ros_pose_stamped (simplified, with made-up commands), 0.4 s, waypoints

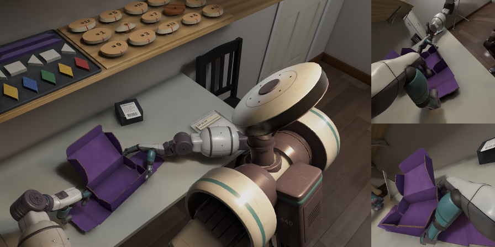R 626 33 838, -6 88 -46, 100 8 2, 119, tips 21 -23 146, 30 136 147, 7 136 152. L 590 346 878, 3 -16 -99, -10 98 -16, 29, tips 23 -23 134, 24 -92 135, 9 -54 93. Base. Camera -151 662 2087, 45 -56 -69, -73 -67 7
right_pose: {position: {x: 0.6265, y: 0.0325, z: 0.8376}, orientation: {x: -0.578, y: -0.631, z: -0.357, w: 0.375}}
right_gripper: {position: 0.1190}
right_thumb: {thumb_x: 0.0212, thumb_y: -0.0230, thumb_z: 0.1465}
right_index: {index_x: 0.0303, index_y: 0.1364, index_z: 0.1472}
right_middle: {middle_x: 0.0067, middle_y: 0.1359, middle_z: 0.1516}
left_pose: {position: {x: 0.5897, y: 0.3457, z: 0.8781}, orientation: {x: -0.054, y: 0.995, z: -0.081, w: 0.011}}
left_gripper: {position: 0.0295}
left_thumb: {thumb_x: 0.0234, thumb_y: -0.0234, thumb_z: 0.1343}
left_index: {index_x: 0.0245, index_y: -0.0923, index_z: 0.1352}
left_middle: {middle_x: 0.0089, middle_y: -0.0543, middle_z: 0.0933}
base: {forward: 0.0000, left: 0.0000, turn_left: 0.000}

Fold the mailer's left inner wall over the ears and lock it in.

right_pose: {position: {x: 0.6262, y: 0.0335, z: 0.8340}, orientation: {x: -0.582, y: -0.629, z: -0.350, w: 0.379}}
right_thumb: {thumb_x: 0.0201, thumb_y: -0.0030, thumb_z: 0.1515}
right_index: {index_x: 0.0296, index_y: 0.1150, index_z: 0.1526}
right_middle: {middle_x: 0.0045, middle_y: 0.1209, middle_z: 0.1537}
left_pose: {position: {x: 0.5894, y: 0.3524, z: 0.8837}, orientation: {x: -0.058, y: 0.996, z: -0.070, w: 0.008}}
left_gripper: {position: 0.0294}
left_thumb: {thumb_x: 0.0242, thumb_y: -0.0233, thumb_z: 0.1335}
left_index: {index_x: 0.0243, index_y: -0.0917, index_z: 0.1357}
left_middle: {middle_x: 0.0089, middle_y: -0.0541, middle_z: 0.0926}
